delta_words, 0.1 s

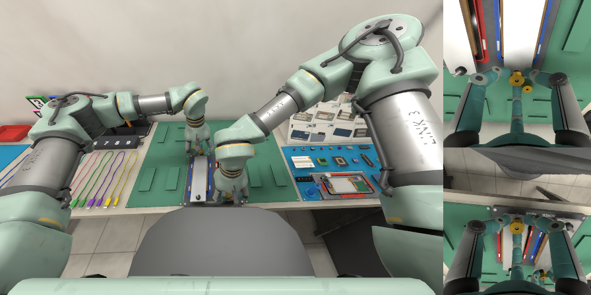R 24 467 210, -1 100 0, -93 0 37, 27, tips 0 -22 147, 19 11 147, -19 11 147. L -87 466 396, 0 100 0, -80 0 -60, 27, tips 0 22 146, 19 -11 147, -19 -11 147. Base. Head 0 48. Camera 518, 0 75 67, 100 0 0

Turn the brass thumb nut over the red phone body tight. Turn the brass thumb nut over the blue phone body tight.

R right 0 close 10t500506498i492495497m508495497 L right 0 tipaway 0 close 9t500495499i494503499m506503499 B500500500
